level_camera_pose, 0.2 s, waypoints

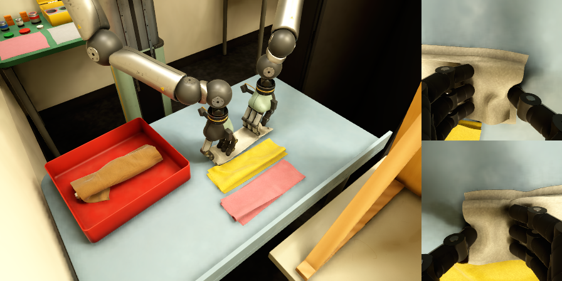R 10 694 644, -1 100 1, 77 0 64, 34, tips 0 -25 144, 23 27 146, 0 27 146, -23 26 146. L 160 695 772, -4 100 -3, 76 5 64, 35, tips 0 26 144, 23 -27 146, 0 -26 146, -23 -26 146. Base. Camera 714, -1 70 71, 100 2 0
R503674411499600501577500564034t500500500i500500500m500500500r500500500 L540674443496600497576505564035t500500500i500500500m500500500r500500500 B500500500

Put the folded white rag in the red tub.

R503674411499600501577500564030t500502500i500497500m500498500r500499500 L540674443496600496576505564032t500498500i500503500m500502500r500502500
